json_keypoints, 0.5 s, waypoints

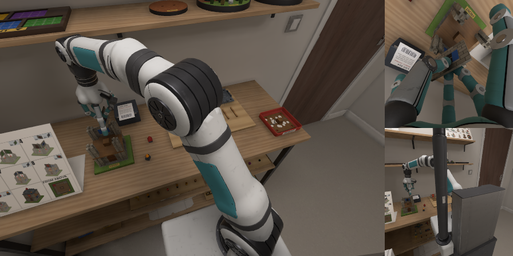R 574 348 238, 2 8 -100, 20 98 8, 2, tips 0 -7 146, 90 -29 145, 6 8 147, -6 8 147, -89 -29 145. Base. Head -18 49. Camera 16 165 716, 62 -20 -76, -30 -95 0
{"arm": {"points": [572.3, 338.4, 357.5, 572.1, 337.2, 237.0, 576.7, 359.1, 238.8], "thumb": [0.0, -7.4, 146.4], "index": [89.5, -28.7, 145.2], "middle": [6.1, 7.8, 146.7], "ring": [-6.5, 8.1, 146.7], "little": [-89.2, -29.0, 144.9]}, "base": [0.0, 0.0, 0.000], "head": [-0.309, 0.862]}

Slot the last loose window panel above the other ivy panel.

{"arm": {"points": [555.1, 415.9, 345.6, 555.5, 417.2, 225.2, 554.9, 437.1, 227.1], "thumb": [0.0, 3.5, 139.6], "index": [89.2, -28.5, 145.4], "middle": [-0.3, -0.5, 140.8], "ring": [0.1, 0.5, 141.4], "little": [-89.2, -29.1, 144.9]}, "base": [-0.2, -0.2, 0.000], "head": [-0.306, 0.861]}
